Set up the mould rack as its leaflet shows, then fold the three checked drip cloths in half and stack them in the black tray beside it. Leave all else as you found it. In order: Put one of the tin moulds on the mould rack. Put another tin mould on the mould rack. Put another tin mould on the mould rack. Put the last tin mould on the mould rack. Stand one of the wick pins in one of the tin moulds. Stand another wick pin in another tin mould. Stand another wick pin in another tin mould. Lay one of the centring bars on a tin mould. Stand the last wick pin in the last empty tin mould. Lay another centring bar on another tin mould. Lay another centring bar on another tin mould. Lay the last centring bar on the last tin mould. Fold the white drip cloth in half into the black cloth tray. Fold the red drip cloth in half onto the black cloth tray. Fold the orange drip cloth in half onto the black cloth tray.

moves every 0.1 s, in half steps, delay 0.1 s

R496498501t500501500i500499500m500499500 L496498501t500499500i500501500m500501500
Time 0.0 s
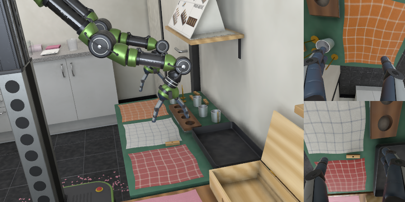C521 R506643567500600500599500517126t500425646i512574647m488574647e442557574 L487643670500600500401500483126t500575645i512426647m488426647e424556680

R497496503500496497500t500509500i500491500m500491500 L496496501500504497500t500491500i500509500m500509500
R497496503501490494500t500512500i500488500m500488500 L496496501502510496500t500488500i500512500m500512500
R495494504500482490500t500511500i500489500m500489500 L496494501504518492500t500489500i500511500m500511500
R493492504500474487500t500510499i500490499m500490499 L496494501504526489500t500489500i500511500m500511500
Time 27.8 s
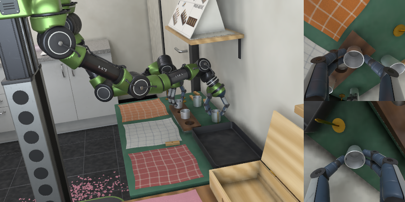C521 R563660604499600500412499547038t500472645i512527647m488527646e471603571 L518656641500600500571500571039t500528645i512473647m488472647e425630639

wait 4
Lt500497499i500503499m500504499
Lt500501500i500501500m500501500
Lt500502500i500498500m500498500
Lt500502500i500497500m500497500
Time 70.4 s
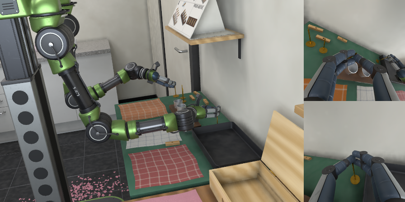C521 R560646583587518546547500411000t500494644i512503646m488503646e433634537 L514634647589546496519456412000t500506645i512493646m488495645e381637642

L510500456
hold
L503500487
hold
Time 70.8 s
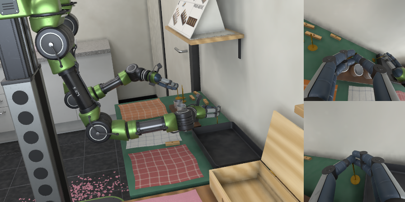C521 R560646583587518546547500411000t500494644i512503646m488503646e433634537 L516634640589546496519456412000t500506645i512493646m488495645e381637643

L499498498
hold
hold
L497500500497500503500
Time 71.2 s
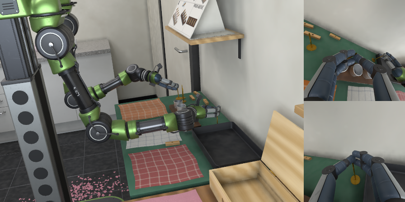C521 R560646583587518546547500411000t500494644i512503646m488503646e433634537 L516634640589546496519456412000t500506645i512493646m488495645e381637643

L497502500493500504500
L498504501489500506500
L498508501488500507500
L498514501489500506500
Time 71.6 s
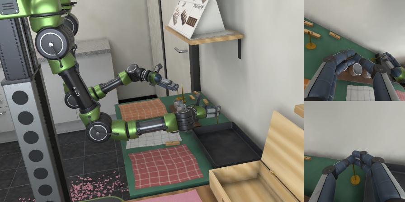C521 R560646583587518546547500411000t500494644i512503646m488503646e433634537 L516635640588548494520453414000t500506645i512493646m488495645e382637643

L497522500
L497528500497500503500
L497530500498500501500
L498530501
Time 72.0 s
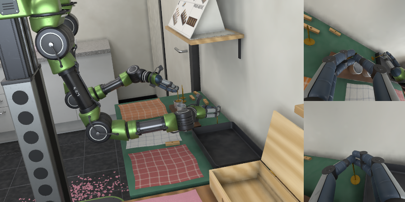C521 R560646583587518546547500411000t500494644i512503646m488503646e433634537 L516638640586550492521450416000t500506645i512493646m488495645e381637643

L498532501
L498532501
L497532500
L497528500
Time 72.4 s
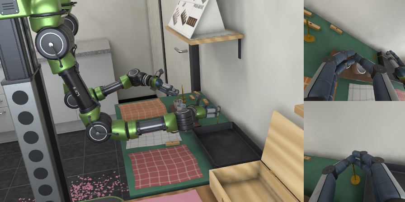C521 R560646583587518546547500411000t500494644i512503646m488503646e433634537 L516644640586550492521450416000t500506645i512493646m488495645e381637643

L497522500
L499514498
hold
hold
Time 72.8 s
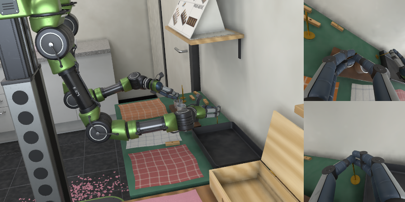C521 R560646583587518546547500411000t500494644i512503646m488503646e433634537 L516647640586550492521450416000t500506645i512493646m488495645e380637643

hold
hold
Lt500499500i500502499
Lt500501500i500501500
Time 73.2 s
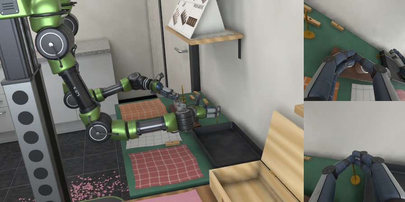C521 R560646583587518546547500411000t500494644i512503646m488503646e433634537 L516647640586550492521450416000t500506645i512493646m488495645e380637643

Lt500502500i500498500m500498500
Lt500503500i500497500m500497500
Lt500504500i500496500m500495501
Lt500509500i500492500m500491501
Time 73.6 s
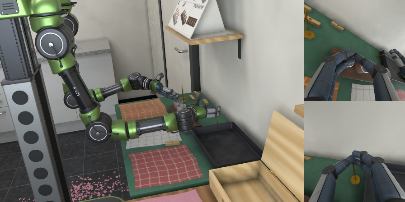C521 R560646583587518546547500411000t500494644i512503646m488503646e433634537 L516647640586550492521450416000t500509645i512491647m488493645e380637643

Lt500510500i500491500m500490501
Lm500491501
hold
hold
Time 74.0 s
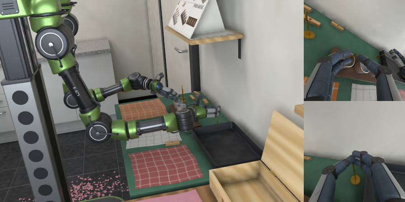C521 R560646583587518546547500411000t500494644i512503646m488503646e433634537 L516647640586550492521450416018t500518645i512483647m488484646e380637643

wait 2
R496496498t500500499i500500499m500501500 L493496501
R492496496t500495501i500506501m500506501 L491492502
R488494495t500489501i500513501m500513501 L487486503
R484494493501502502500t500487502i500514501m500514501 L484482505
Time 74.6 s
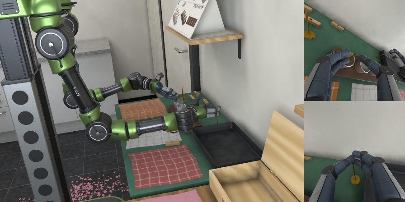C521 R559646583587518546547500411000t500492645i512506646m488506646e432634537 L516647640586550492521450416020t500519645i512482647m488482646e379637642

R484494493504504507500t500490500 L480480511500500503500
R483494495507506512500t500495500 L482480520499498506500
R486496499509510521500 L485482535498498510500
R488500502513512528500 L491486552499498514500
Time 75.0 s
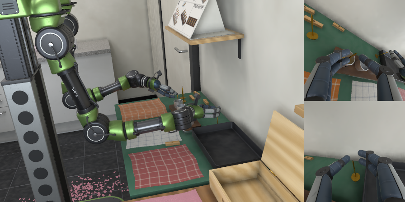C521 R557645582587521544544504411020t500481645i512518647m488518647e429635537 L513644642585551492522450416020t500519645i512482647m488482646e379637642

R491502502515516534500 L498488567498498517500
R491504502518518537500 L504492577498496520500
R493504504519518539500 L509500583497496518500
R493504504519518542500 L513506585498496517500
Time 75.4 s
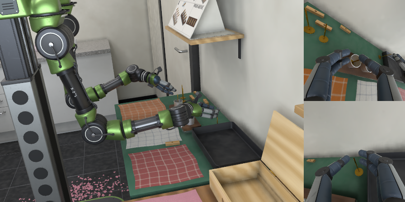C521 R556646582586533539534519408020t500481645i512518647m488518647e428635537 L513642653581559492528451417020t500519645i512482647m488482646e385638643

R493504504519518542500 L519514583499496514500
R494504502519520542500 L523518579
R494504502519520542500 L527524571499498506500
R495504504519520539500 L531526563
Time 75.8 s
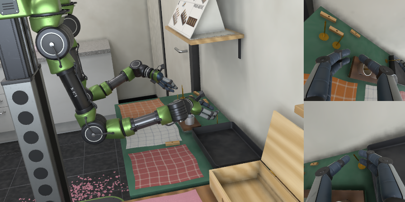C521 R555648582580549535518535408020t500481645i512518647m488518647e428635538 L516645666576564493533452418020t500519645i512482647m488482646e394637647

R497506505516518536500 L529526548
R499508506515514531500 L528522534
R505508506512510524500 L525518521
R511510507508508516500 L523514512
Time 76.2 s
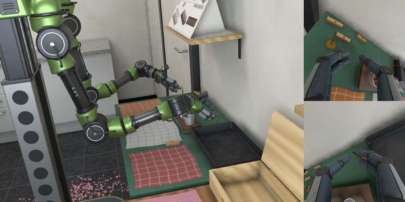C521 R554649583572561533502545411020t500481645i512518647m488518647e430635538 L521649674576565493533453418020t500519645i512482647m488482646e399637650

R514512507 L519512505
R516512507502502506500 L518510500
R514510507 L514506499
R511506507 L510504497
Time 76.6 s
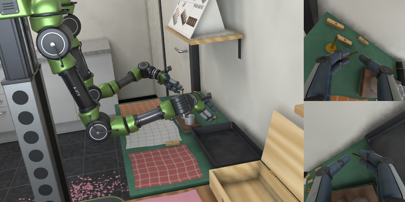C521 R557652584569565532497548412020t500481645i512518647m488518647e433634539 L524652675576565493533453418020t500519645i512482647m488482646e402636652

R507502505 L506502498
hold
R500500500
hold
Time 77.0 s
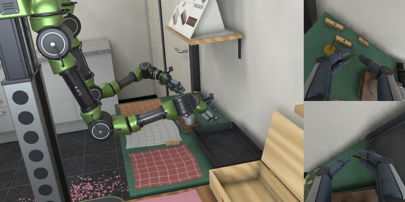C521 R558652585569565533497548412020t500481645i512518647m488518647e434634539 L526652675576565493533453418020t500519645i512482647m488482646e402636652

hold
hold
R497498497
R495498497 L497500497
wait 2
L499498498
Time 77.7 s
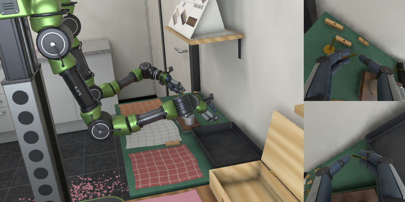C521 R558652585569565533497548412020t500481645i512518647m488518647e434634539 L526652674576565493533453418020t500519645i512482647m488482646e402636652

R499498498
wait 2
Rt500505500i500494500m500494500 Lt500496500i500505500m500504500
hold
Rt500505500m500494500 Lt500496500i500505500m500504500
Rt500505500i500494499m500493499 Lt500496500i500505500m500505500
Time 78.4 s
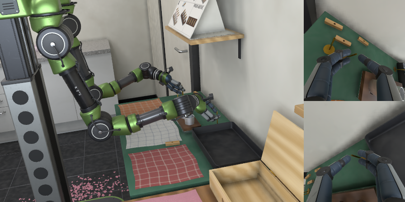C521 R558652585569565533497548412012t500484645i512514647m488514647e434634539 L526652674576565493533453418014t500516645i512485647m488485646e402636652

Rt500505500i500494499m500494499 Lt500496500i500505500
Rt500505500i500495500m500494500 Lt500496500i500505500m500505500
Rt500505500i500496500m500495500 Lt500496500i500505500m500505500
Rt500505500i500496500m500496500 Lt500496500i500505500m500505500
